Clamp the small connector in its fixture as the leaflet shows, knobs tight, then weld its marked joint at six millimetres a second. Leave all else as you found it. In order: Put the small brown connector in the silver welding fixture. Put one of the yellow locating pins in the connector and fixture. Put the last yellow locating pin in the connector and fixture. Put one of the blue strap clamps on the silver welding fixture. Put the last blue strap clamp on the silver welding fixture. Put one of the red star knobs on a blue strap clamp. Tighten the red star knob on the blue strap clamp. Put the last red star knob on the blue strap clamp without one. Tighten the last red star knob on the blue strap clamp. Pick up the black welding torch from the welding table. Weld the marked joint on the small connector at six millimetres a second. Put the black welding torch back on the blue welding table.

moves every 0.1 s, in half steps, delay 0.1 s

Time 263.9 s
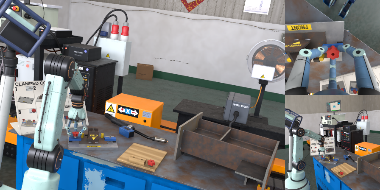C515 R429663626501600500420501559031t500478646i521511646m480513646e422561549

R502502501500612500500i485494494
R502502501500612500500
R502502501500610500500
R502502501500608500500
R503502499500610500500
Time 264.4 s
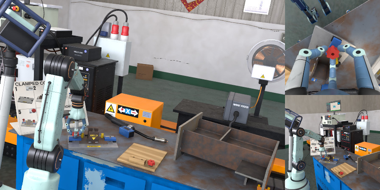C515 R429664626500600499501501600031t500477646i521511646m480512646e422561550

R503502499500610500500
R502502501500612500500i485495494m513491494
R502502501500612500500
R503502499500612500500
R503502499500610500500
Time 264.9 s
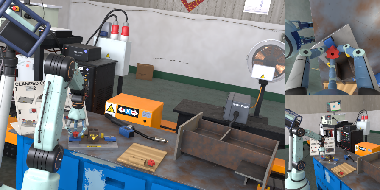C515 R429664626499600500587501550031t500477646i521511646m480512646e422561550

R501502498501610498500
R500502500501610498500
R502502501500612500500
R503502499500612500500
R503502499500610500500
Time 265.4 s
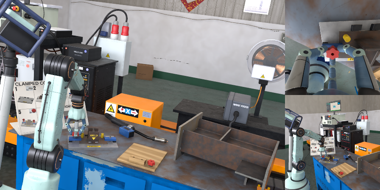C515 R429664626500600501586501450031t500477646i520511646m480511646e422561549

R501502498500610500500
R500502500500610500500
R500502500500604500500t500509497i489496496m510494496
R501502498500564500500t500503499i496499499m504498499
R501502498498520499500t500499500i501500500m499500500
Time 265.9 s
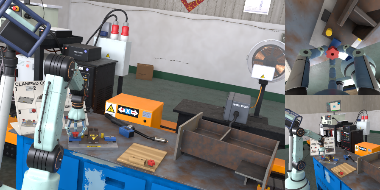C515 R429664626500600501515501401031t500477647i520512646m479512646e422561549

R501502498498498499500t500497500i503502500m497501500
R502502501500486500500t500495500i504503500m496502500
R502502501500450500500t500491500i508505500m493505500
R500500500500410500500i506504500m494504500
R500500500500394500500t500496500m496503500
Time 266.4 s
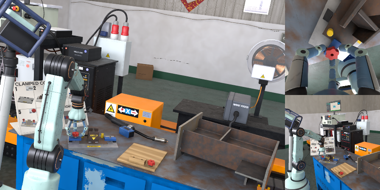C515 R429664626500600501558500419049t500467647i528516646m472516646e422561549

R500500500500390500500m499501500
R500500500500390500500
R500500500500388500500
R500500500500390500500
R500500500500390500500
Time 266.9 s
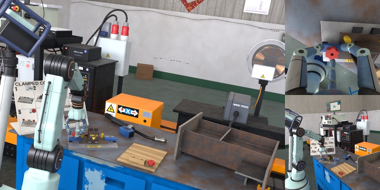C515 R429664626500600500600500509050t500467647i529517646m471517646e422561549

R500500500500388500500
R500500500500390500500
R500500500500390500500
R500500500500390500500
R500500500500390500500
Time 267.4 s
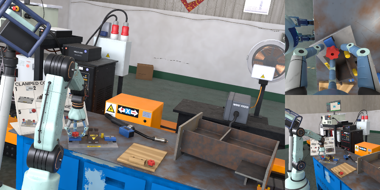C515 R429664626500600500552500586050t500467647i529517646m471517646e422561549

R500500500498392499500
R500500500498390499500
R500500500500390500500
R500500500500388500500
R500500500500388500500
